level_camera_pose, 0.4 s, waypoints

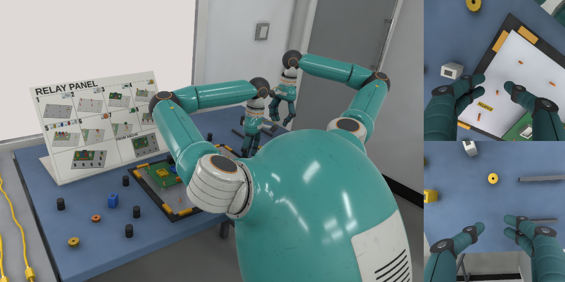R 307 508 1204, -1 100 0, -58 -1 81, 30, tips 0 -24 146, 12 23 147, -12 22 147. L 169 560 1008, -1 100 0, -42 0 -91, 30, tips 0 24 146, 12 -22 146, -12 -23 147. Base. Camera 623, 4 46 89, 100 -8 0
R577627551499600500442499581030t500500500i500500500m500500500 L542640502499600500458500409030t500500500i500500500m500500500 B500500500

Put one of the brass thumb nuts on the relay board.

R577627551499600500443499582031i500501500 L542640502500600501457501410030 B492491500
